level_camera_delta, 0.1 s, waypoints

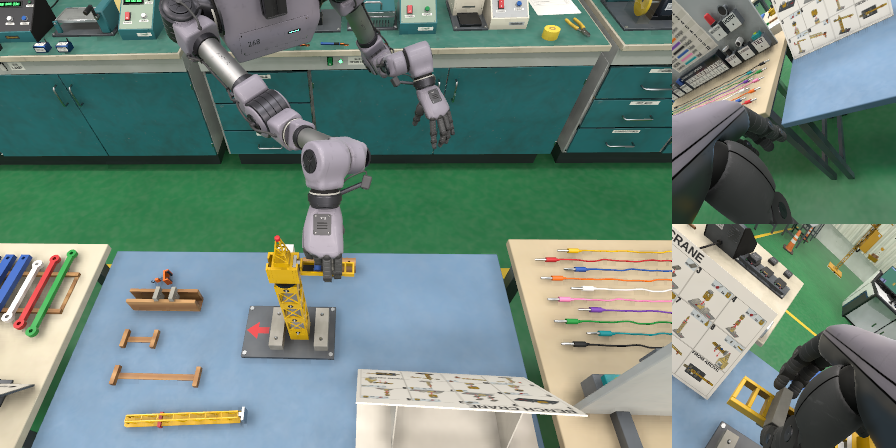R -33 724 464, -2 100 1, -2 1 -100, 36, tips 15 21 124, 23 72 125, 5 72 125, -12 44 55, -28 40 51. L 245 833 1002, 0 100 0, -46 0 89, 96, tips 15 12 123, 26 -105 124, 5 -106 125, -16 -106 122, -40 -102 103. Base. Camera 1802, -3 79 62, 100 4 0

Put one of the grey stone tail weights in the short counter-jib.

R500490500500500500507t500495500i500505500m500505500r500500500l500500500 L500500500t500500500m500500500
